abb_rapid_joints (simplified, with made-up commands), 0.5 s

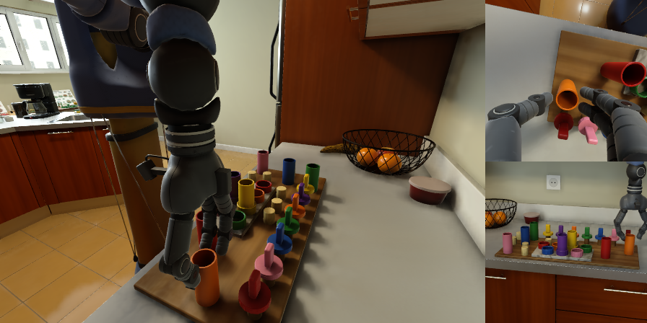R joints -11 107 -18 99 -58 11 21, 510 -818 100, 0 -1 -100, 18 98 -1, 47, tips 0 -35 176, 15 34 178, -15 34 178. Torso joints 844. Base. Camera 617 -1074 365, -15 92 -37, 99 15 -2
MoveAbsJ [-11.2,106.5,-18.2,98.6,-58.4,10.9,21.1], v10, fine, tool0;
g_MoveTo 46.7;
Set_thumb [0.0,-35.3,176.3];
Set_index [15.2,33.8,178.4];
Set_middle [-15.2,33.8,177.8];
Set_torso [844.0];
Set_base [0.0,0.0,0.0];

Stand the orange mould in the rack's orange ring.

MoveAbsJ [-11.5,106.3,-18.0,98.5,-58.3,10.6,21.1], v10, fine, tool0;
g_MoveTo 30.2;
Set_thumb [0.0,-27.1,176.3];
Set_index [15.2,24.0,177.8];
Set_middle [-15.2,25.7,177.8];
